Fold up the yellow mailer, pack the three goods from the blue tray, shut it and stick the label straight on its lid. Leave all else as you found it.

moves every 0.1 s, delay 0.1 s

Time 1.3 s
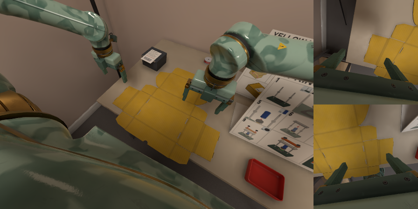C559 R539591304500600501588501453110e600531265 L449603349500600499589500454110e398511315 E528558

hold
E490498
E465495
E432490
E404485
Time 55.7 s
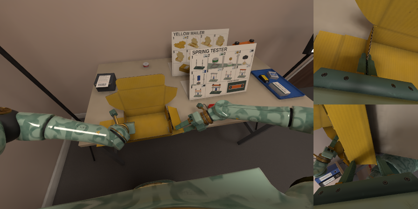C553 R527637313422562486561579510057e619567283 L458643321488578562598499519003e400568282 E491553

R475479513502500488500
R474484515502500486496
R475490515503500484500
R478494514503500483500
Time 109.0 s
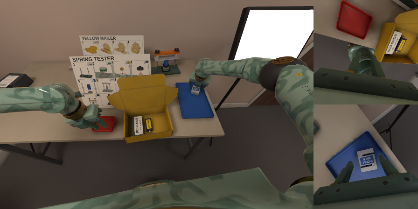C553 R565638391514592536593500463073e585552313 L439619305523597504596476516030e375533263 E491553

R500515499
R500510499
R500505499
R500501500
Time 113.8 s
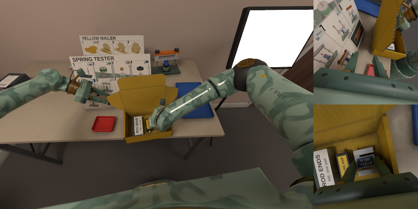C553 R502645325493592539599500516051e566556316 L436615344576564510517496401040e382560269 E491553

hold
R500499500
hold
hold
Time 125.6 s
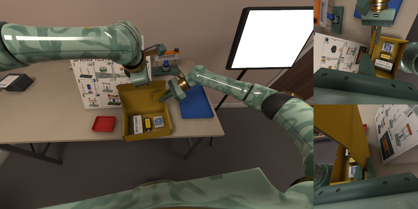C553 R501615344420558484480499598007e595573301 L491583338520589541514538409000e412528293 E491553

L502527484
L500529492
L499526499499500500500
L499517501
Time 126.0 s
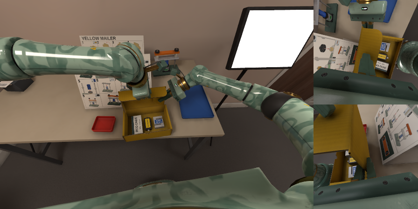C553 R501615344420558484481500598007e595573301 L492592332520589540514538409000e411532293 E491553

R502497500499501500529 L499506501
R511495499499503500500 L499490502
R523492499500504500500 L499477503
R535491505500503499500 L499471504
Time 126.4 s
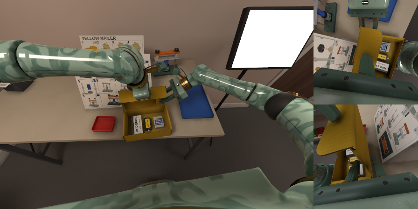C553 R504614344420558486483500599036e597572300 L491591333520589540514538408000e411533293 E491553

R539494515499501497500e514486497 L500471503
R525515524498500492500 L500482502
R507538528496499486464 L500493501
R496546522491498485500
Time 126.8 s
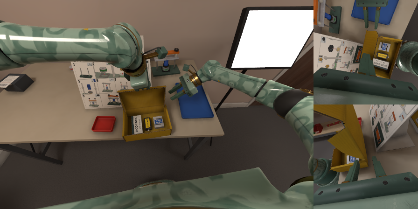C553 R517617352424564487485503599036e601568300 L491582334520590540514538408000e411527293 E491553

R492543514486498485500
R493536508486499487500
R495518503493500492500
R498506500
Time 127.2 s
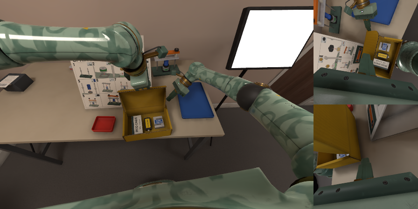C553 R514634358438573472485524596000e577571309 L491582334520590540514537408000e411526292 E491553

hold
hold
hold
hold
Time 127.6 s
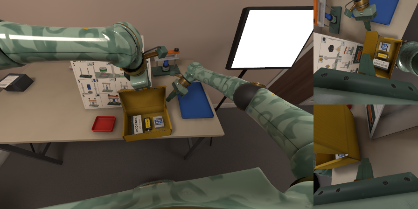C553 R514634358439574472485524596000e575571310 L491582334520590540514537408000e411526293 E491553

L499500499
R499500499
L499499500
L499499500
hold
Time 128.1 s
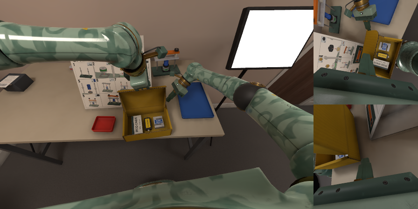C553 R514634358439574472485524596000e575571310 L491582334520590540514537408000e411526292 E491553

L500500498
R495504498 L502505488
R488511495500499500500 L504513473
R476511492 L505521462500499500500
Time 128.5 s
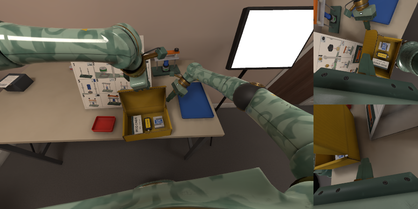C553 R513635358439574472485524596000e574572310 L491583332520590540514537408000e410527292 E491553

R464505490 L506528458
R458500488 L506533460
R460499488e485499502 L505536465
R471499488 L504536472
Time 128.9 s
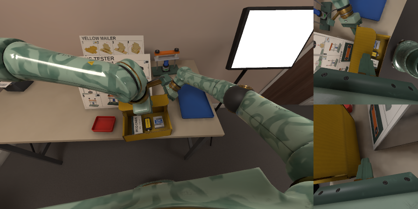C553 R499638353439574471484524596000e567574310 L494595316520589540515538409000e412530294 E491553

R484499488 L503535479
R494500489 L502533485
R500500492 L501527493
L500524498
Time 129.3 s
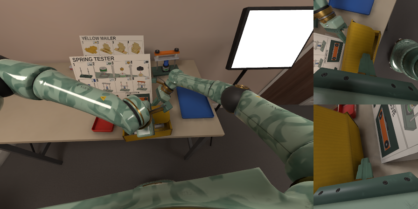C553 R490638348440574472485524596000e566574310 L495610306520590540515538409000e416540296 E491553

R500499498 L499520502
L499514502
L499505502
hold
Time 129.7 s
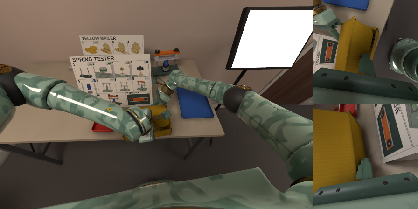C553 R491638347439574472485524596000e567574309 L495618306520590540515537408000e416547295 E491553

hold
L499506502
L499512502
L500515501
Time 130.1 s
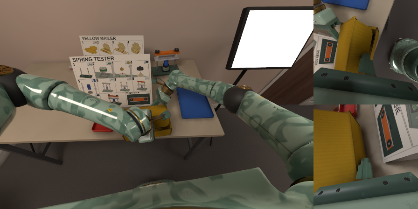C553 R491638347439574472485524596000e567574309 L495619306520590539515537408000e416548295 E491553

L500515499
L500514497
L500514495
L500511496
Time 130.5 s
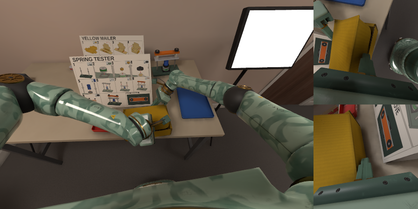C553 R491638347439574472485524596000e567574309 L495626305520590539515537408000e417553295 E491553

L500505496
L502492489498500501500e505490504
L503478482494499501500
L502463490489498502500
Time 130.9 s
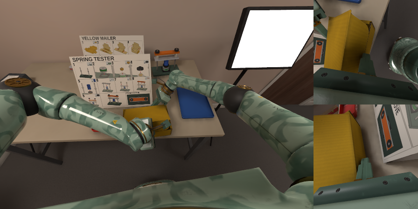C553 R491638347439574472485524596000e568574309 L496627301519590538515536408000e418554295 E491553

L500454503485498504500
L497467524483499504500
L495489538483499504500
L496514531487499504500
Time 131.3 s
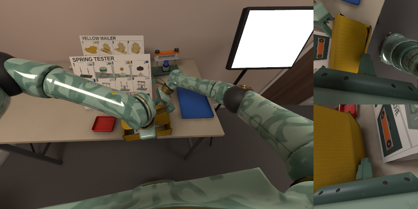C553 R491637348439574471484524596000e567574310 L495612303513597520516517403000e418539296 E491553

L499531515491499504500
L500531504496500503500
L500523504500500501500
L500519504
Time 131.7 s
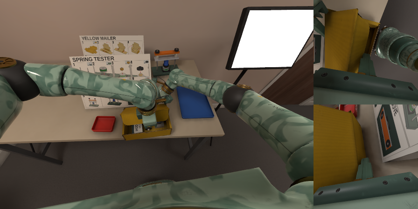C553 R491637348440574471484524596000e567574310 L494622310508600504515502401000e422545297 E491553

L499516504
L499514505
L499512505
hold
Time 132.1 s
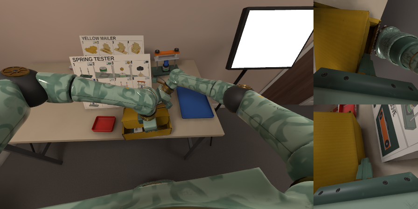C553 R491637349439575472485523596000e567574310 L494629309508600503515502401000e423550297 E491553

L500503507
hold
hold
R499502499499500500500 L499501505502501499500
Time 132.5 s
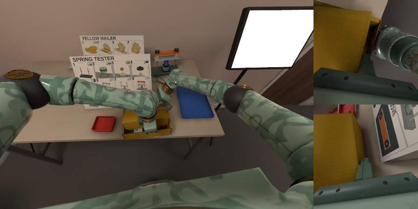C553 R491637349439575473485523596000e567574310 L495631309508600504516503401000e423551297 E491553

R501498504499501500500 L499502503503502498500
R507483512 L499503500503501497500
R514464515 L500502497503500497500
R518451501 L500501497502500498500
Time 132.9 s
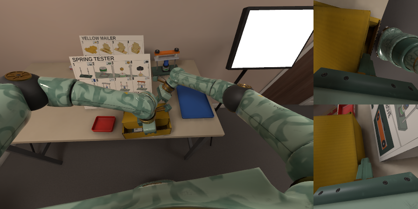C553 R492634351439574473486524596000e567572310 L494631309511599507514506401000e421552296 E491553

R517447482500500499500e546471501
R512455460500500497500
R506469443499499495500
R504489446499498496500
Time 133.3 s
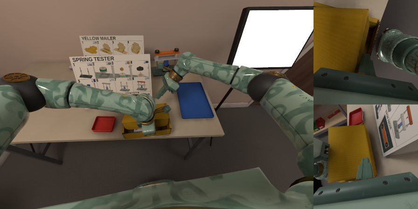C553 R499614345441576474487523596000e585561311 L494632308512599510514508401000e420553296 E491553

R503504457499498498500
R502510472
R501510486
R500506495
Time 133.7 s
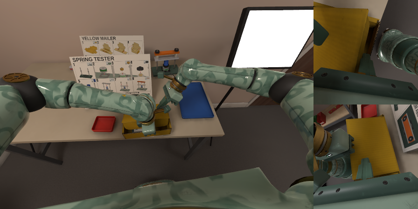C553 R501613326444578473486524596000e595561307 L494632308512599509514508401000e420553296 E491553

R500502498
hold
hold
R500502499500501500500 L499500499504501500500
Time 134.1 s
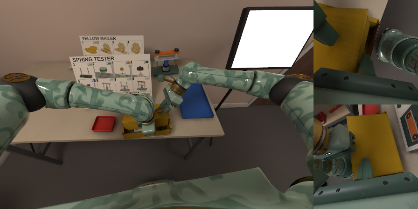C553 R501614325444578472486524596000e595561307 L494632308512599509514508401000e420553296 E491553

R500505499500502500500 L499499499509502501500
R501505498 L499497499512502502500
R501503498 L499495499513501502500
R501504497 L500493498513500502500
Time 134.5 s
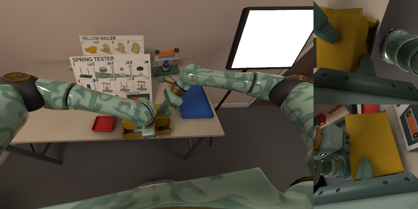C553 R501616324444578473488524596000e595562306 L494631308511597521512519403000e420552296 E491553

R501507496 L501491497513500501500
R501509496501500499500 L501493496510500500500
R501510496502500499500 L501496495507500499500
R500510496503500500500 L501497494504501498500
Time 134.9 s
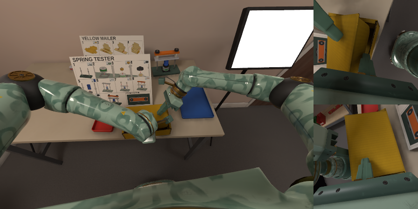C553 R501618324444578474488524596000e596563306 L494629307510592537511536408000e422552296 E491553

R500509497503500500500 L499495490500501497500
R500509497503500500500 L486487483494499493500
R500508497504500500500 L471479478489497487500
R500508497505500500500 L460476484487494483500
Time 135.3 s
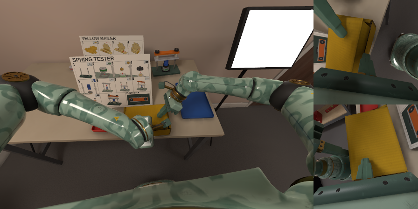C553 R501622322443579477488520597000e596564304 L492626302516592537514535407000e416551295 E491553

R500508498505500500500 L457478493487492482500
R500508498504500501500 L473487498492495488500
R500507498504500501500 L491495500497499495500
R501507499504500500500
